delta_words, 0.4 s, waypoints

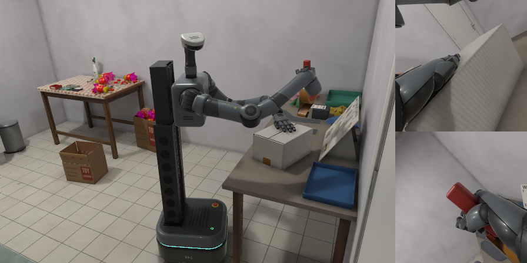R 534 372 1603, -47 1 88, 87 -15 47, 0, tips 18 43 119, 24 36 76, 6 33 76, -12 27 74. L 441 720 1522, 6 90 -43, -13 44 89, 27, tips 54 -104 74, 33 -143 96, 6 -153 101, -22 -144 97. Base. Camera 820, -2 40 91, 100 5 0

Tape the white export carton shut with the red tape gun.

R right 20 down 76 away 40 tipleft 1t502514496i500498496m500499496r500500496 L down 10 away 1 tipaway 2 tipleft 1 close 15t499499500i500502503m500504505r500503502 B500500500
